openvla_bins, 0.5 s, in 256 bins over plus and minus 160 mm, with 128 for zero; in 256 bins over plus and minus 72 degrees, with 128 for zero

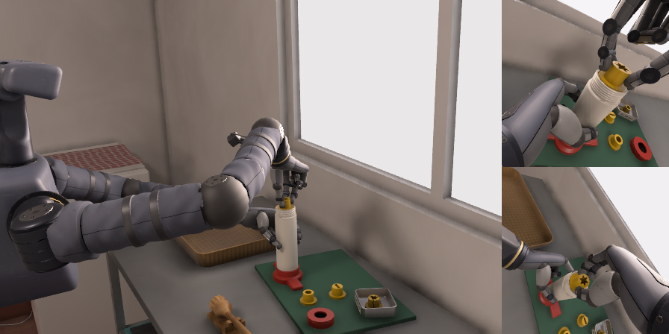R 86 81 1423, 5 95 30, 51 -28 81, 18, tips 15 29 124, 24 63 126, 6 61 125, -10 42 56, -22 42 51. L 94 186 1454, 53 66 -54, -82 21 -54, 44, tips 15 -15 124, 24 -72 125, 7 -75 125, -10 -43 56, -22 -42 51. Base. Camera 725, -5 -95 -29

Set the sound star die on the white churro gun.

128 124 128 128 126 128 55 127 115 131 129 136 130 128 133 130 128 128 128 128 128 128 128 128 128 128 128 128 77 128 128 128 128 128 128 128 128 128 128 128 128 128 128 128 128 128 128
